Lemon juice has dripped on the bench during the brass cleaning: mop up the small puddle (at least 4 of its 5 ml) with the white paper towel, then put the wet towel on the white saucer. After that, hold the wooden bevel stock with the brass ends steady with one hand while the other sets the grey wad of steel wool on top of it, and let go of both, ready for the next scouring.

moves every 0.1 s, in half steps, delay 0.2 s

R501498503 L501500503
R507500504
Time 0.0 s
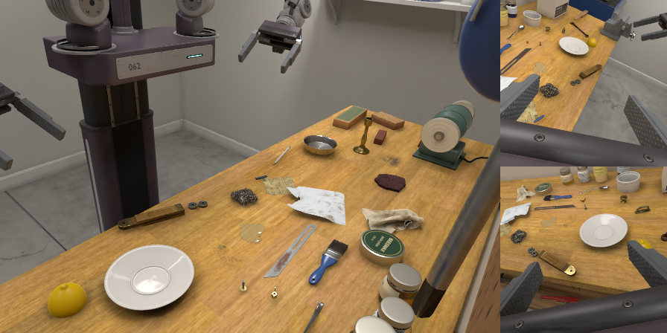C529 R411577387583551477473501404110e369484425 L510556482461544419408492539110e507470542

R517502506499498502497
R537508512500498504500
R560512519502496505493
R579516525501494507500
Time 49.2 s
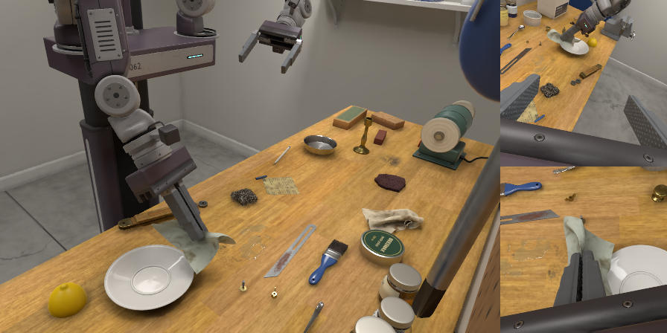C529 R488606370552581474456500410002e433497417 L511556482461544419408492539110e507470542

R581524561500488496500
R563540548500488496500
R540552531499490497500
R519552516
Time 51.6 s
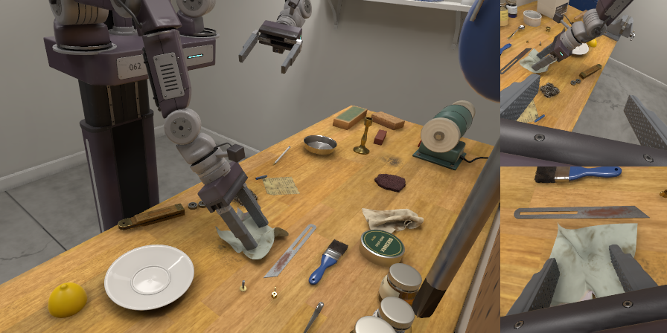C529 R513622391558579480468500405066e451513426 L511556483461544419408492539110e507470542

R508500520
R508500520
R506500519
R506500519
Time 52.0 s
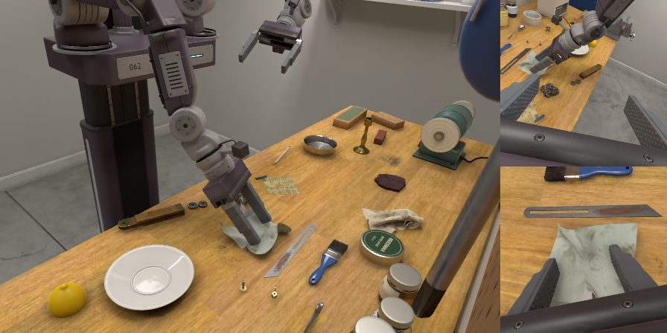C529 R515622395558579480468500405066e453512428 L511556483461544419408492539110e507470542

R503500520
R495500515
R487500507
R482500500
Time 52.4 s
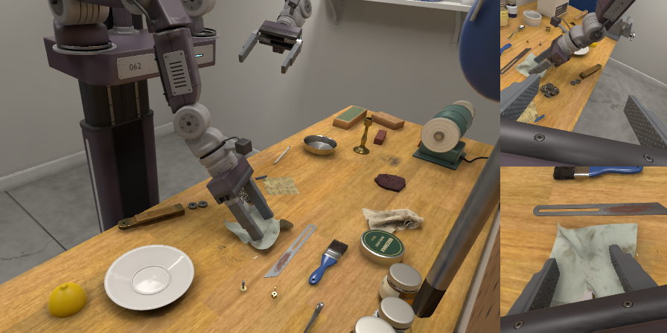C529 R515622398559579480468500405066e454512430 L511556483461544419408492539110e507470542

R480500495
R480500490
R481500488
R485500486
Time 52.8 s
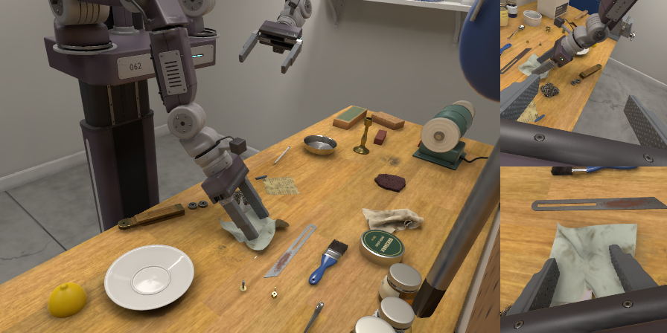C529 R513622397559579480468500405066e453511429 L511556483461544419408492539110e507470542

R488500485
R488500483
R488500485
R488500485
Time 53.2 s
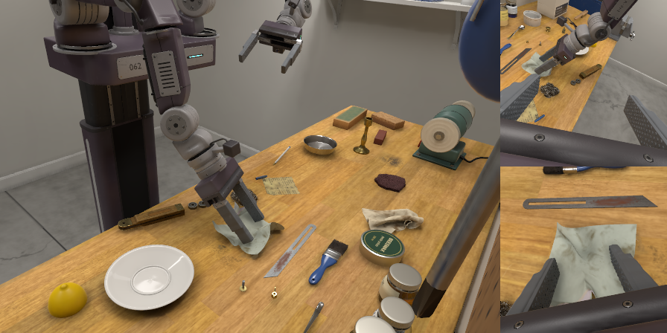C529 R510622394559579480468500405066e451511427 L511556483461544419408492539110e507470542

R488500483
R488500483
R488500483
R488500483
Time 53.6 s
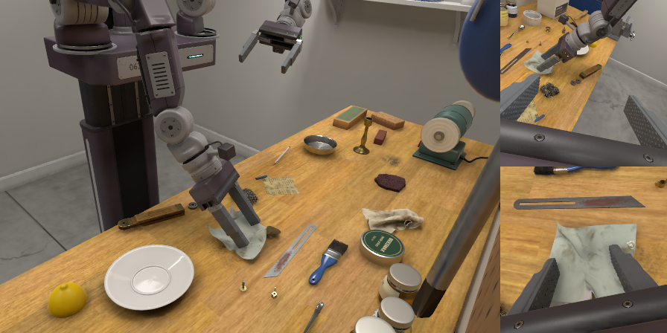C529 R508622390559579480468500405066e449512424 L511556483461544419408492539110e507470542

R489500481
R491500482
R491500482
R491500482
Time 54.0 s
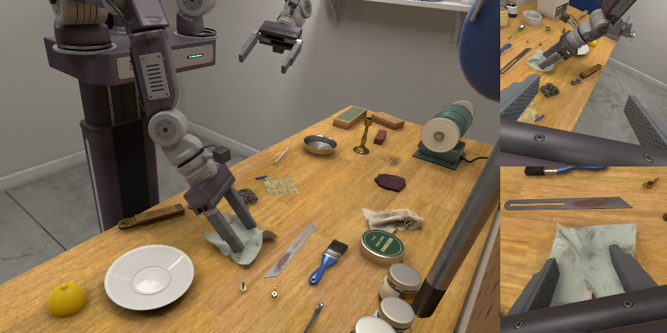C529 R506622387559579480468500405066e447512422 L511556483461544419408492539110e507470542

R492500480
R492500480
R491500482
R490500484
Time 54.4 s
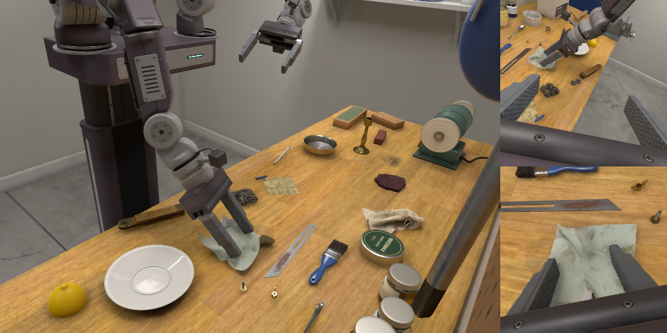C529 R505622384558579480468500405066e445513421 L511556483461544419408492539110e507470542

R488500485
R488500485
R488500485
R486500484
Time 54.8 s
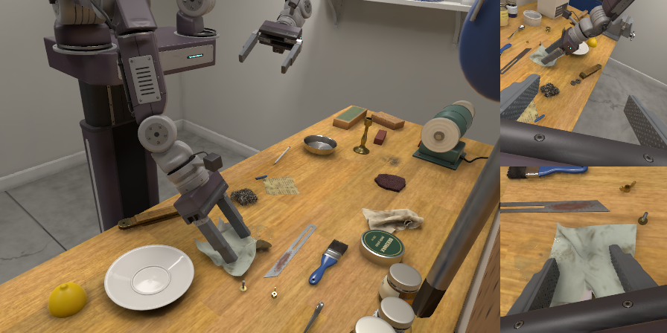C529 R502623380559579480468500405066e443514419 L511556483461544419408492539110e507470542

R485500486
R488500489
R489500490
R492500494
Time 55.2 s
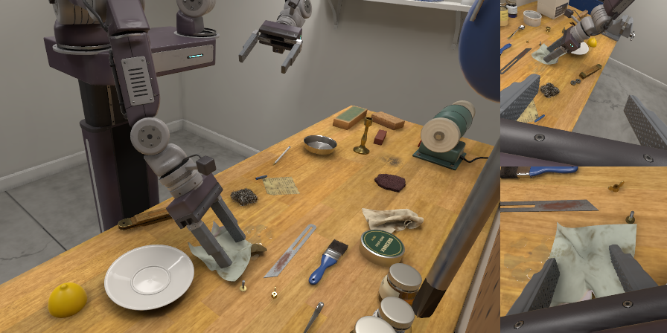C529 R500623377559579480468500405066e441514417 L511556483461544419408492539110e507470542

hold
hold
hold
R503500504
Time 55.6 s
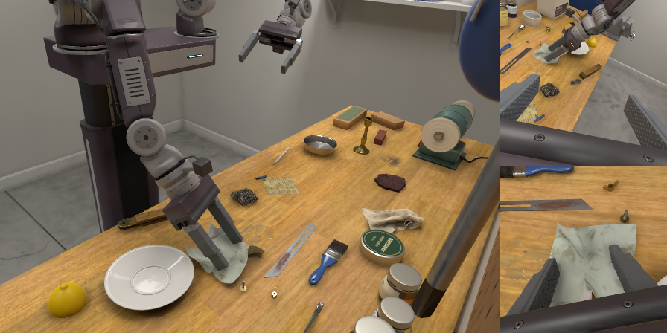C529 R499623376559579480468500405066e440514417 L511556483461544419408492539110e507470542

R506500505
R509500509
R512500511
R513500513
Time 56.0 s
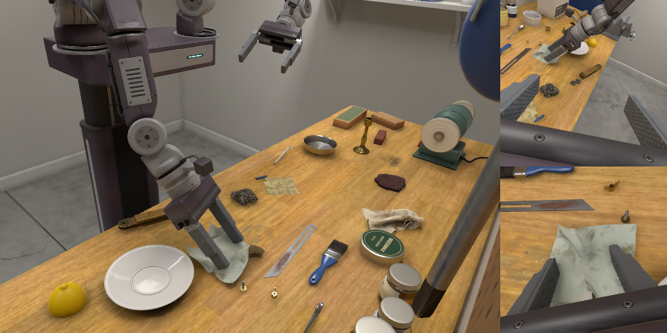C529 R499623376558579480468500405066e441514417 L510556483461544419408492539110e507470542

R513500513
R512500513
R512500511
R512500511
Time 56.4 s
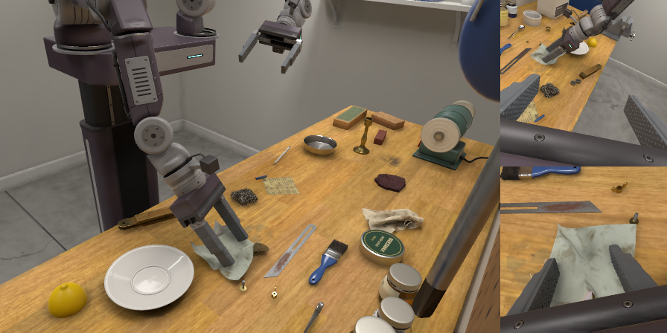C529 R502623379558579480468500405066e443514418 L511556483461544419408492539110e507470542

R510500512
R510500512
R512500513
R512500513
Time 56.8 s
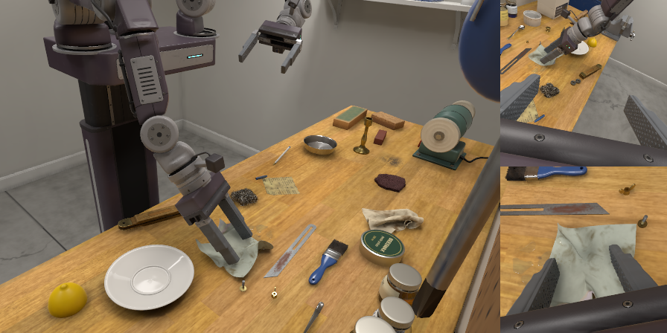C529 R504623380558579480468500405066e444514420 L510556483461544419408492539110e507470542

R512500513
R512500513
R511500514
R511500514
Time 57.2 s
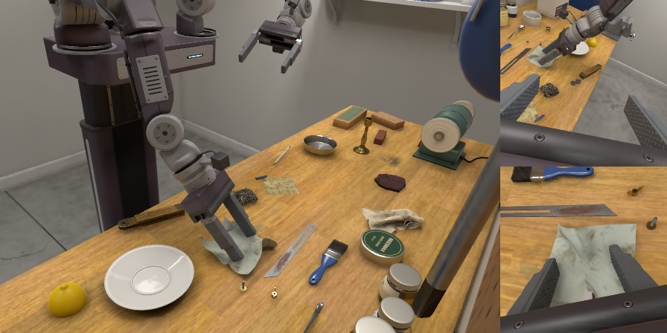C529 R506623382558579480468500405066e446514421 L510556483461544419408492539110e507470542

R511500514
R511500514
R509500513
R509500513
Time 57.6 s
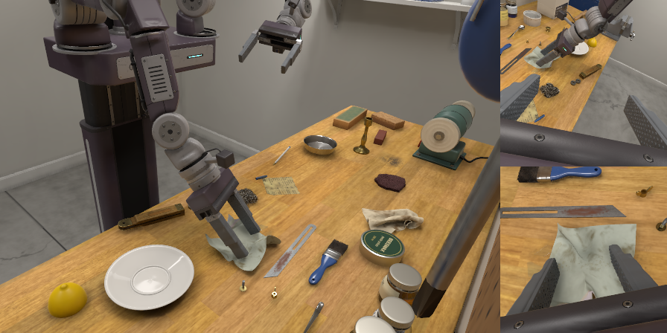C529 R508622384558579480468500405066e447514422 L510556483461544419408492539110e507470542

R509500513
R508500515
R508500515
R508500515
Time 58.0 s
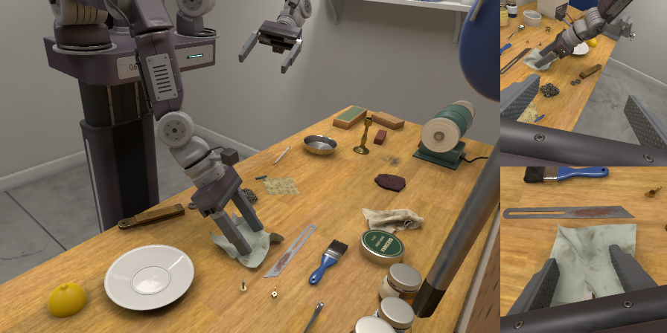C529 R510622386558579480468500405066e448514423 L511556483461544419408492539110e507470542

R508500515
R508500515
R509500513
R509500513
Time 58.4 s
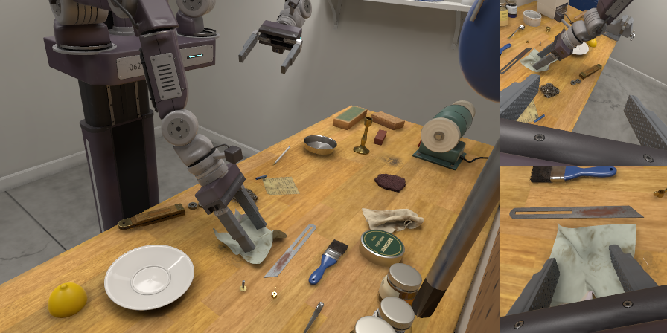C529 R512622389558579480468500405066e450513425 L511556483461544419408492539110e507470542

R508500515
R507500517
R508500515
R506500514
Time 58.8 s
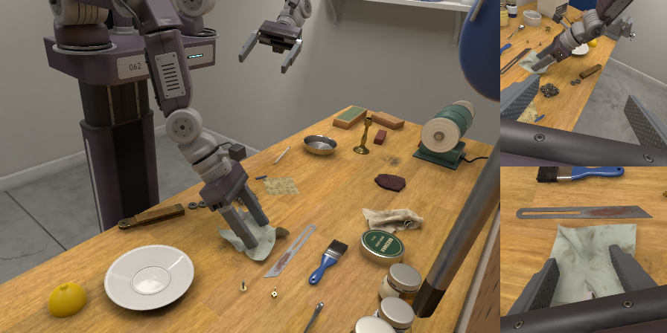C529 R513622392558579480468500405066e451513426 L511556483461544419408492539110e507470542

R505500516
R504500518
R505500516
R505500516
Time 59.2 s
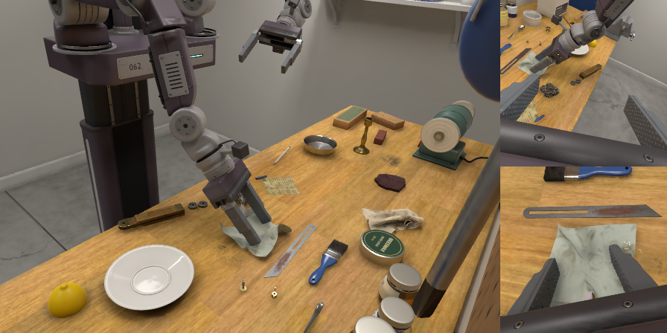C529 R514622394558579480468500405066e453512428 L511556483461544419408492539110e507470542

R505500516
R505500516
R505500516
R505500516
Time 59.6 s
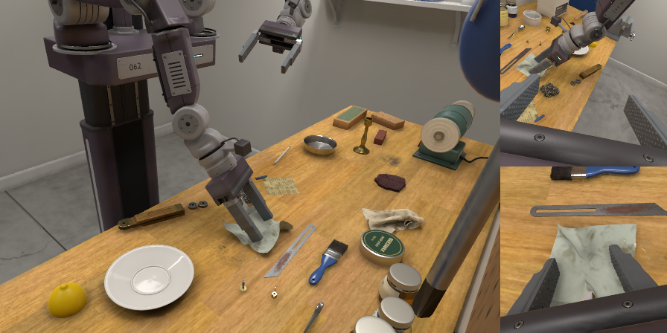C529 R516622397558579480468500405066e454512429 L511556483461544419408492539110e507470542

R505500516
R505500516
R505500516
R506500514
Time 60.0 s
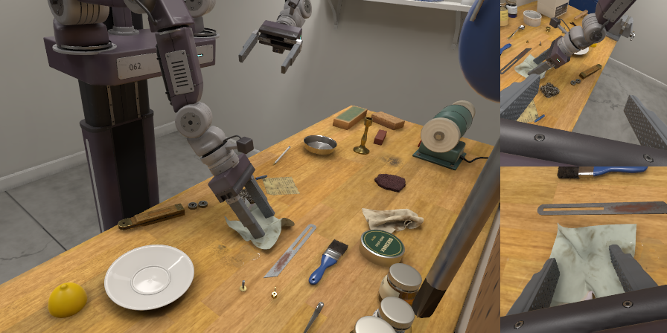C529 R517622400558579480468500405066e455512431 L511556483461544419408492539110e507470542

R504500513
hold
hold
hold
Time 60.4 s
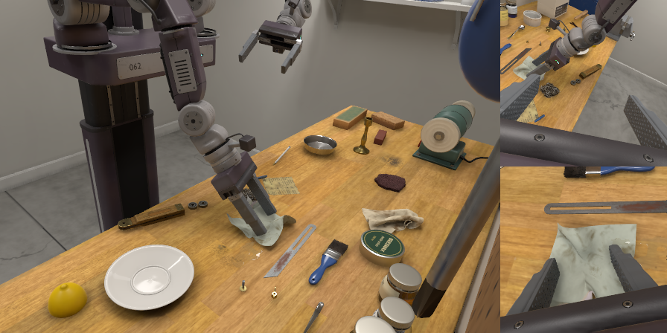C529 R518622402558579480468500405066e456511432 L511556483461544419408492539110e507470542

R497500501
R493500501
R487500498
R487500495
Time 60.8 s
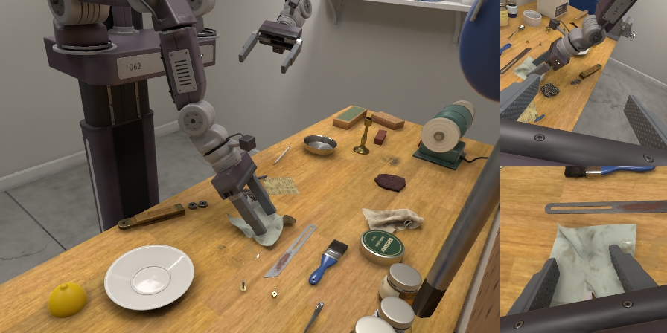C529 R517622402559579480468500405066e456511432 L511556483461544419408492539110e507470542

R486500493
R486500493
R488500494
R488500494
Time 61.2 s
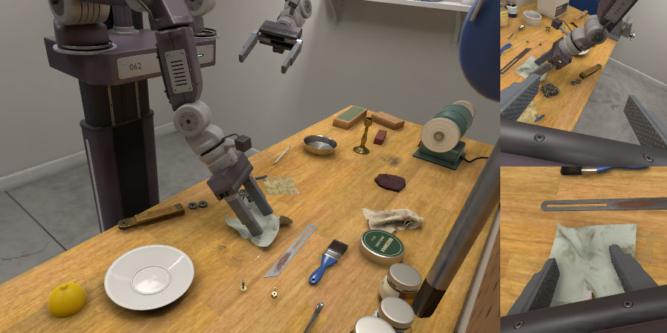C529 R515622400559579480468500405066e455511430 L511556483461544419408492539110e507470542

R488500492
R489500490
R489500490
R489500490
